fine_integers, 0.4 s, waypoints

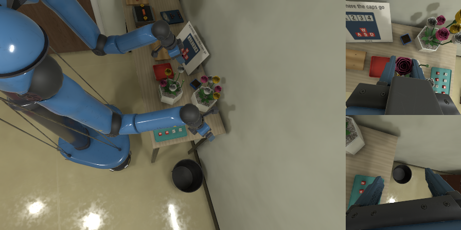R 590 -352 1033, 49 -13 -86, 29 -91 30, 94. L 587 34 1080, 53 -3 -85, -7 -100 0, 35. Base. Camera 260 -533 1856, 23 32 -92, 95 -29 14
58976,-35218,103277,27795,5261,6853,9400,58713,3395,108033,30030,-1030,8652,3535,0,0,0

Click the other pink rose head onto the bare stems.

58973,-35214,103282,27799,5264,6862,9400,58771,-4670,105576,29959,-986,8604,2537,7,12,1
